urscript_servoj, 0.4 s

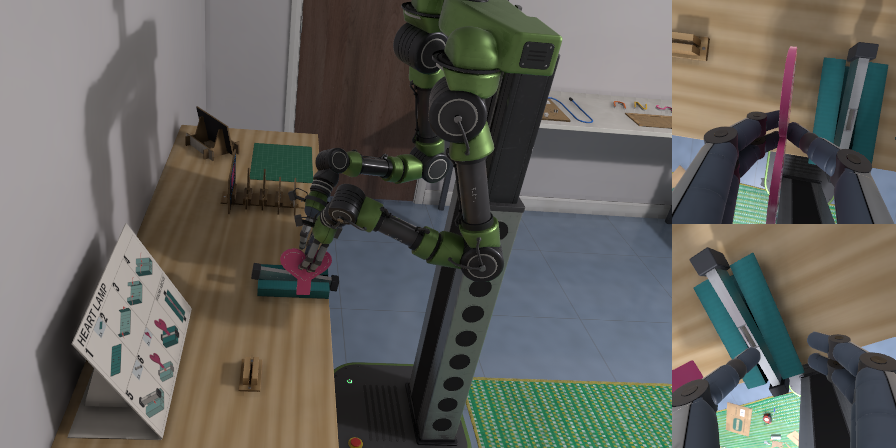R joints -24 -21 126 32 -67 126, 359 -38 123, 17 9 -98, -30 -94 -14, 46, tips 0 -32 146, 12 31 147, -12 31 146. L joints -11 -26 136 30 -83 100, 362 134 158, 34 10 -93, 6 -99 -9, 0, tips 0 9 144, 12 -7 146, -12 -7 146. Torso joints 705. Base. Camera 446 1439 1098, -10 -85 -53, -99 5 10
servoj([-0.4150, -0.3747, 2.1957, 0.5563, -1.1733, 2.2067]) # right
rq_move(163) # right
set_thumb([0.000, -0.032, 0.146]) # right
set_index([0.012, 0.031, 0.147]) # right
set_middle([-0.012, 0.031, 0.146]) # right
servoj([-0.1961, -0.4499, 2.3667, 0.5168, -1.4553, 1.7437]) # left
rq_move(255) # left
set_thumb([0.000, 0.009, 0.144]) # left
set_index([0.012, -0.007, 0.146]) # left
set_middle([-0.012, -0.007, 0.146]) # left
set_torso([0.705])
set_base([0.000, 0.000, 0.0000])

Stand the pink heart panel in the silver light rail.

servoj([-0.4711, -0.0488, 1.8811, 0.5694, -1.3499, 2.0589]) # right
servoj([-0.1554, -0.4602, 2.3746, 0.5290, -1.4732, 1.7095]) # left
rq_move(254) # left
set_thumb([0.000, -0.016, 0.129]) # left
set_index([0.012, 0.015, 0.134]) # left
set_middle([-0.012, 0.015, 0.134]) # left
set_base([0.000, 0.000, 0.0001])
